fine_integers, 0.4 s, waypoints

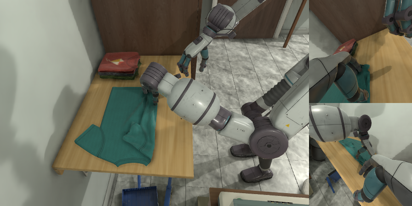R 481 -80 885, 2 5 -100, 97 23 3, 58, tips 21 19 154, 30 97 155, 6 98 155. L 696 -26 804, 2 -5 -100, -30 95 -5, 67, tips 21 -12 152, 30 -99 154, 6 -98 154. Base. Camera 690 684 1491, -1 -69 -72, -99 8 -7
48089,-8017,88478,-19321,-24517,-799,5830,2132,1880,15377,2992,9728,15469,612,9773,15478,69566,-2563,80368,-4812,30911,-800,6653,2131,-1159,15247,2958,-9861,15445,565,-9842,15438,0,0,0

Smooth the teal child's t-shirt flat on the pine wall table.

48116,-8029,88434,-19317,-24512,-797,5849,2146,1855,15377,2989,9742,15469,615,9778,15473,69813,-3429,80227,-4811,30916,-753,7398,2301,-864,15332,2964,-10261,15458,562,-10219,15436,1,4,2
